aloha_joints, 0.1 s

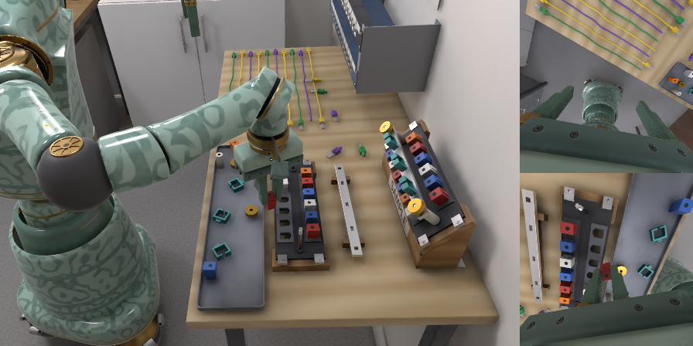R joints 108 72 -93 97 126 -109 -38, 507 -434 75, -1 -1 -100, -99 -15 1, 16. L joints 136 21 -99 101 -94 106 -136, 457 48 228, 0 0 -100, 0 -100 0, 110. Torso joints 204. Camera 360 -968 625, 18 72 -67, 96 -27 -4
[2.378, 0.360, -1.728, 1.769, -1.640, 1.844, -2.369, 1.00, 1.877, 1.256, -1.629, 1.698, 2.194, -1.905, -0.664, 0.15, 0.204]

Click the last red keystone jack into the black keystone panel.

[2.375, 0.360, -1.729, 1.770, -1.641, 1.842, -2.369, 1.00, 1.858, 1.203, -1.612, 1.660, 2.188, -1.904, -1.086, 0.00, 0.205]
